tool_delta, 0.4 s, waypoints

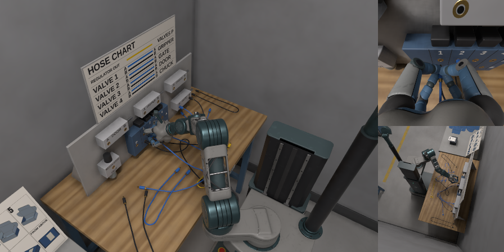R -177 987 983, -66 63 42, 75 55 36, 8, tips 0 -11 151, 6 0 149, 0 16 154, -19 0 155. Base. Camera 1146, 1 69 73, 100 -1 0

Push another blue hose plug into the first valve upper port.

R505494507504504500492t500511493i484500488m500472481r532500479 B500500500
